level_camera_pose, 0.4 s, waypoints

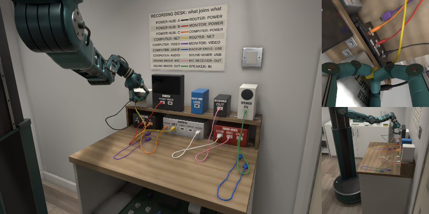R -127 259 1103, 14 95 26, -99 15 -3, 9, tips 0 -15 138, 5 3 131, -15 9 139. Base. Camera 430, -1 26 97, 100 2 0
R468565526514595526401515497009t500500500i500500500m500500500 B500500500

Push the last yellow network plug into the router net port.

R470565527514595527401516498000t500508494i500499501m513492490
